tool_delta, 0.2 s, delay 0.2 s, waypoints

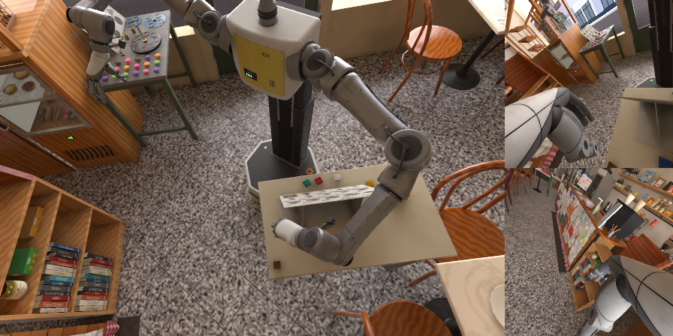R -625 713 745, 0 100 0, -58 0 -82, 104, tips 9 -10 133, 25 112 135, 6 113 135, -11 113 131. L 25 953 222, 0 100 2, 82 1 -57, 36, tips 14 -24 134, 25 -77 135, 7 -77 135, -11 -44 71. Base. Camera 1268, -10 88 46, 99 11 0

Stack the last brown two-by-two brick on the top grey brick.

R499500500500500500500 L419499549499498474499t500500500i500501500m500501499r500500500 B500500500
